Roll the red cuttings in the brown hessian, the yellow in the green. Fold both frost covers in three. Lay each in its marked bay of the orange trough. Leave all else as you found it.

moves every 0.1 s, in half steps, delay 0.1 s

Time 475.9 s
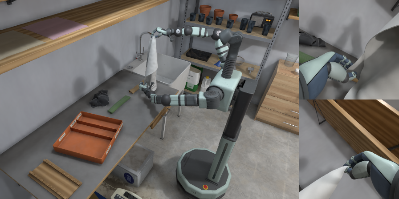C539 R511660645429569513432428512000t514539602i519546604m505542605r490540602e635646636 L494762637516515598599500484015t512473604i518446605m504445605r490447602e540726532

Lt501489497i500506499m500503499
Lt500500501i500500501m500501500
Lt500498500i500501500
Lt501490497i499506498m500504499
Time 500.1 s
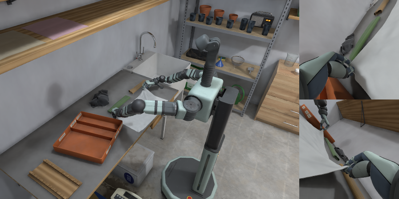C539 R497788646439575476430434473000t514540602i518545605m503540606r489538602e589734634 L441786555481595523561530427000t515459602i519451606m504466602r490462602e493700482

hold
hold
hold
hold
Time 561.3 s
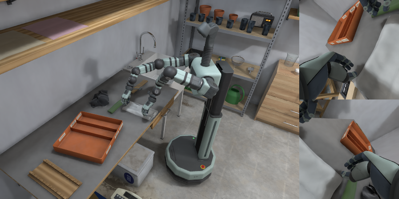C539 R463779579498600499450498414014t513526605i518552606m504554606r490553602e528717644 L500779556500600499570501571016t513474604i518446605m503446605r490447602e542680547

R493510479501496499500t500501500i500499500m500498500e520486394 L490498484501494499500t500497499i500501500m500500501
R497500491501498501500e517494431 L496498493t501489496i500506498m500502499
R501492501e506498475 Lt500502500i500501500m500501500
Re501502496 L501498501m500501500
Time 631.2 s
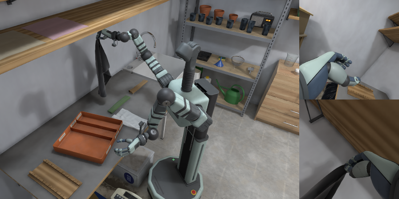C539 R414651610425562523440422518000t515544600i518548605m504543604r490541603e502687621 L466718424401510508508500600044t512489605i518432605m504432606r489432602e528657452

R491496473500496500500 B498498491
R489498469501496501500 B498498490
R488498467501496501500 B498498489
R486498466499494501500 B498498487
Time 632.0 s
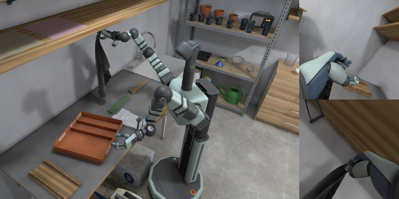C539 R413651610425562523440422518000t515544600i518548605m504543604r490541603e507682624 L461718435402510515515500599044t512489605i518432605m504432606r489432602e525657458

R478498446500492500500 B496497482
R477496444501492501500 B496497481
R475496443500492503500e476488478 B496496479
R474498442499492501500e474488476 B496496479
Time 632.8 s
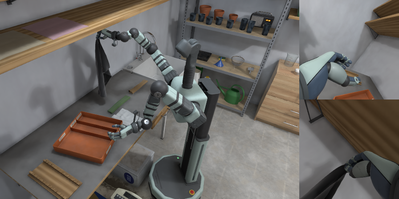C539 R413651610425562523440422518000t515544600i518548605m504543604r490541603e514674628 L453718455404510527527500596044t512489605i518432605m504432606r489432602e519657471

R471496430501490501500 B495496476
R471496430500490500500 B495495476
R470498432500490500500 B495495475
R469498430500490500500 B495495475
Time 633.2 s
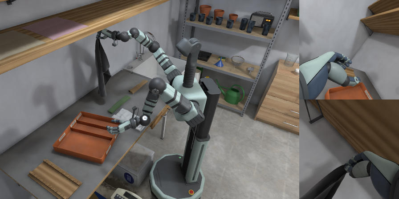C539 R414651610425562523440422518000t515544600i518548605m504543604r490541603e517670628 L451718466406510534534500594044t512489605i518432605m504432606r489432602e517657478

R469498430499490501500 B495496475
R470496429500490503500 B495496475
R470496429501490501500 B495496475
R470496429500490500500e465492458 B496495476
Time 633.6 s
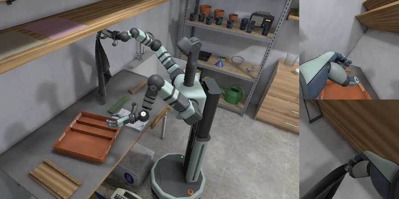C539 R414651610425562523441422518000t515544600i518548605m504543604r490541603e520668627 L448718477409510540540500591044t512489605i518432605m504432606r489432602e516657483

R470498432500490500500e462494458 B496495476
R468498433500492500500e467494457 B495496476
R470498434501492501500e470494457 B495496477
R474494433501490501500e471496459 B495496477
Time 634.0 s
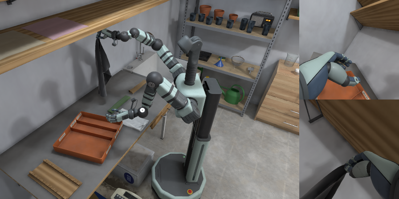C539 R413651611426563523440422519000t515544600i518548605m504543604r490541603e522666626 L446718490412510547547500588044t512489605i518432605m504432606r489432602e515657491

R476496435500490500500 B496496478
R474498439500492500500 B496496478
R473498440501492501500 B496496479
R473498443500492500500 B496496480
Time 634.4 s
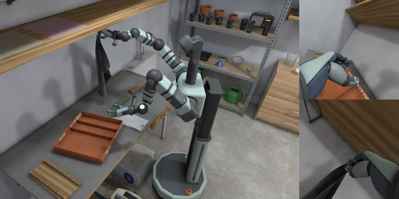C539 R414651610425562524440422518000t515544600i518548605m504543604r490541603e525664623 L446718502416510553554500584044t512489605i518432605m504432606r489432602e514657499

R478498446500492500500 B496497481
R480496447500492503500 B496497482
R480498450501494501500 B497497483
R480498453500494500500 B497497484
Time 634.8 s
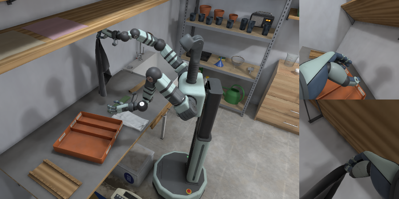C539 R414651610425562523441422518000t515544600i518548605m504543604r490541603e527664620 L446718511419510558558500582044t512489605i518432605m504432606r489432602e514657503

R481500457500494500500 B497497485
R485500462500494500500 B497497487
R488498464500496500500 B498498488
R489496469500496500500 B498498489
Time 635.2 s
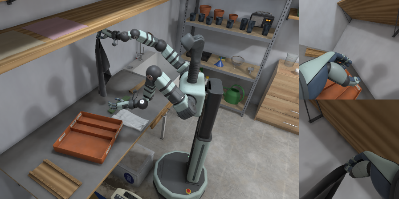C539 R414651610425562523440422518000t515544600i518548605m504543604r490541603e528664617 L447718518422510561561500579044t512489605i518432605m504432606r489432602e514657508

R491498470501496501500 B498498490
R492498474 B498498492
R493498482500498500500 B499499493
R495498483 B499499494
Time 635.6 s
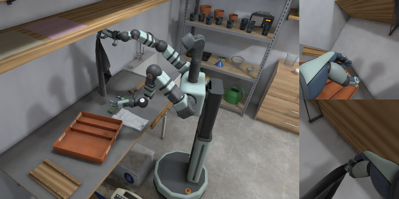C539 R414651611425562524441422518000t515544600i518548605m504543604r490541603e529664613 L447718524424510564564500577044t512489605i518432605m504432606r489432602e514657511

R497500489500498500500 B499499496
R500500492 B500500498
R504498496
hold
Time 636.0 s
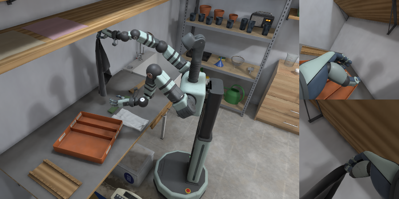C539 R414651611425562524440422518000t515544600i518548605m504543604r490541603e529664613 L447718525424510565565500576044t512489605i518432605m504432606r489432602e514657512

hold
R504498499
hold
hold
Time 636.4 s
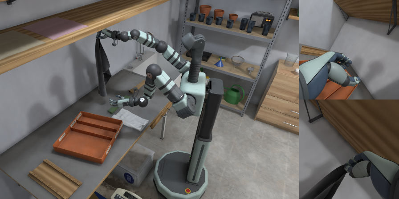C539 R414651610425562524440422518000t515544600i518548605m504543604r490541603e529664612 L447718525424510565565500576044t512489605i518432605m504432606r489432602e514657512

hold
hold
hold
hold
hold
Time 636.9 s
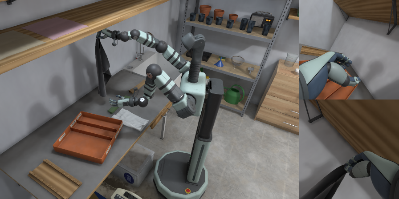C539 R414651610425562524440422518000t515544600i518548605m504543604r490541603e529664612 L447718525424510565565500576044t512489605i518432605m504432606r489432602e514657512

hold
hold
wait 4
B499500499
B492497496
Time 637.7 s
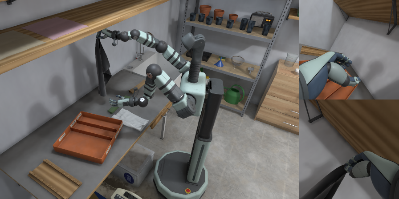C539 R414651610425562524440422518000t515544600i518548605m504543604r490541603e529664612 L447718525424510565565500576044t512489605i518432605m504432606r489432602e514657512

B480492489
B466487482
B455484476
B447481472
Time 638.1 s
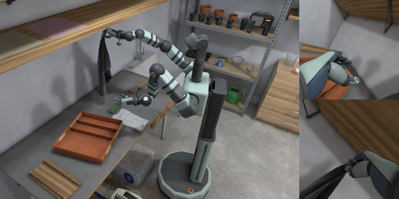C539 R426652618427563527441422520000t515544600i518549605m504543604r490541603e540664616 L456718532427510568568499573044t512489605i518432605m504432606r489432602e522657516

B444480470
B444481471
B449482473
B457485477
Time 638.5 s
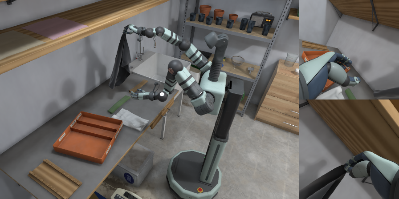C539 R466651638429562534444422526000t515544600i518549606m504543604r490541603e579664624 L487717549434510574575500566044t512489605i518432605m504432606r489432602e551657526

B468488482
B480493489
hold
hold
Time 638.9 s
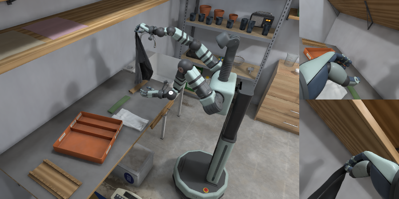C539 R480651644430562536445422528000t515544600i518549606m504543604r490541603e592664625 L498717554437510577577500564044t512489605i518432605m504432606r489432602e560658529

hold
hold
hold
hold
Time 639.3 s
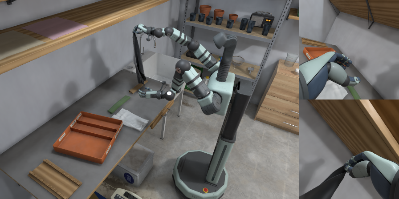C539 R477651643431562536444422528000t515544600i518549606m504543604r490541603e592664626 L496718553437510577577499564044t512489605i518432605m504432606r489432602e560657529

hold
hold
hold
hold
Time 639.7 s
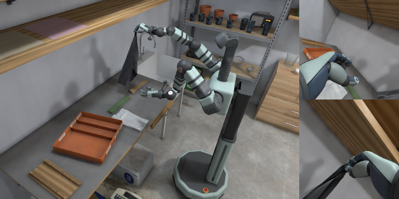C539 R479651644431562536445422528000t515544600i518549606m504543604r490541603e592664626 L497718554437510577577500564044t512489605i518432605m504432606r489432602e560657529

hold
R509496497
hold
hold
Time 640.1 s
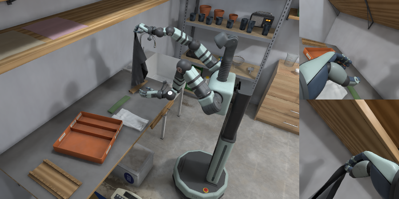C539 R479651643431562536445422528000t515544600i518549606m504543604r490541603e592664626 L497718554437510577577500564044t512489605i518432605m504432606r489432602e560657529

hold
hold
hold
hold
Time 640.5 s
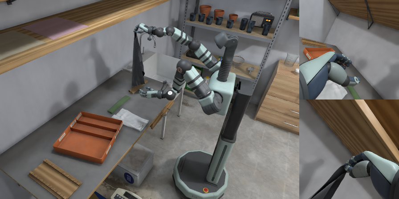C539 R478651643431562536444422528000t515544600i518549606m504543604r490541603e592664626 L497718554437510577577500564044t512489605i518432605m504432606r489432602e560657529

hold
hold
hold
hold
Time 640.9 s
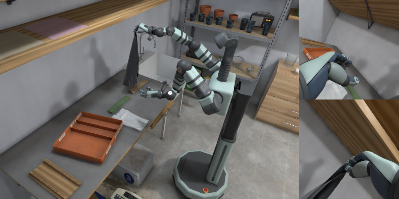C539 R479651643431562536445422528000t515544600i518549606m504543604r490541603e592664626 L497718554437510577577500564044t512489605i518432605m504432606r489432602e560657529

hold
hold
hold
hold
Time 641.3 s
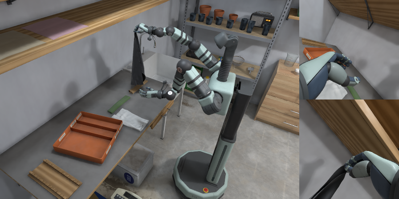C539 R478651643431562536445422528000t515544600i518549606m504543604r490541603e592664626 L497718554437510577577500564044t512489605i518432605m504432606r489432602e560657529

hold
hold
hold
hold
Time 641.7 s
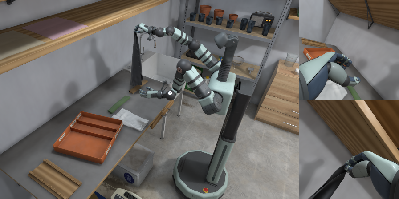C539 R478651643431562536444422528000t515544600i518549606m504543604r490541603e592664626 L497718554437510577577500564044t512489605i518432605m504432606r489432602e560657529

hold
hold
hold
hold
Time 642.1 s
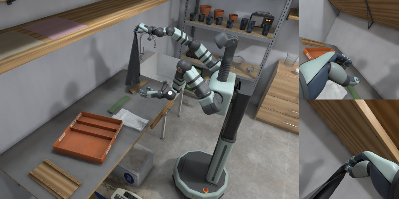C539 R478651643431562536444422528000t515544600i518549606m504543604r490541603e592664626 L497718554437510577577500564044t512489605i518432605m504432606r489432602e560657529

hold
hold
hold
hold
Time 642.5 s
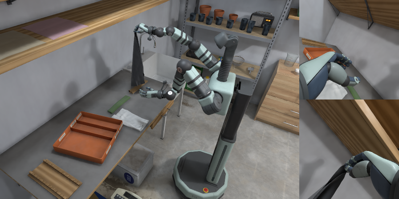C539 R478651643431562536444422528000t515544600i518549606m504543604r490541603e592664626 L497718554437510577577500564044t512489605i518432605m504432606r489432602e560657529

hold
hold
hold
hold
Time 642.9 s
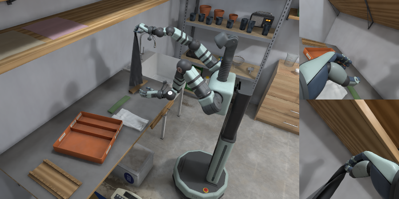C539 R478651643431562536444422528000t515544600i518549606m504543604r490541603e592664626 L497718554437510577577500564044t512489605i518432605m504432606r489432602e560657529

hold
hold
hold
hold
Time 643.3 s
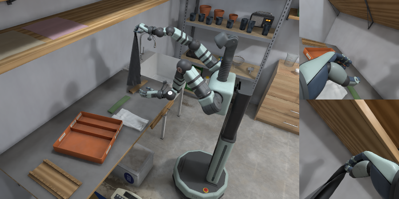C539 R478651643431562536445422528000t515544600i518549606m504543604r490541603e592664626 L497718554437510577577500564044t512489605i518432605m504432606r489432602e560657529

hold
hold
hold
hold
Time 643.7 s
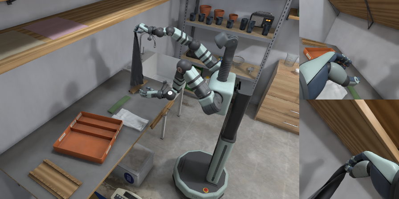C539 R478651643431562536444422528000t515544600i518549606m504543604r490541603e592664626 L497718554437510577577500564044t512489605i518432605m504432606r489432602e560657529

hold
hold
hold
hold
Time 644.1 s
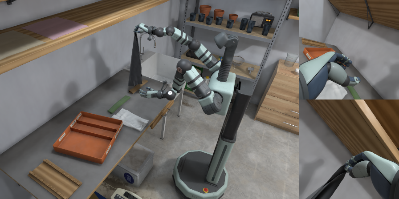C539 R478651643431562536444422528000t515544600i518549606m504543604r490541603e592664626 L497718554437510577577500564044t512489605i518432605m504432606r489432602e560657529

hold
hold
hold
R506498494497504503500
